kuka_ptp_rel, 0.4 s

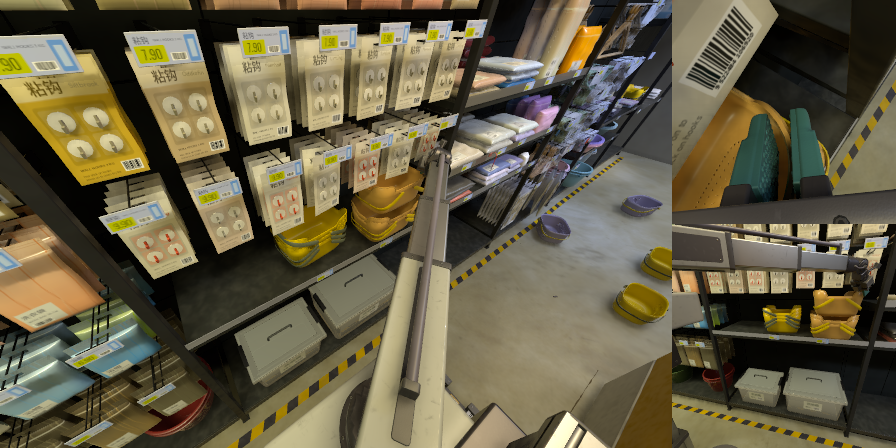R joints 55 212 214 17 -45 -10, 623 -766 1239, 57 -47 -67, -74 -66 -16, 13. Torso joints 893. Base. Head -34 41. Camera 25 122 1782, 63 -43 -65, -56 -83 0

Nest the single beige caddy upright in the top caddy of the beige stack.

PTP_REL {A1 0.01, A2 1.1, A3 1.1, A4 -0.29, A5 -0.88, A6 0.14}
GRIP(0.0)
SET_torso({t1 -40.4})
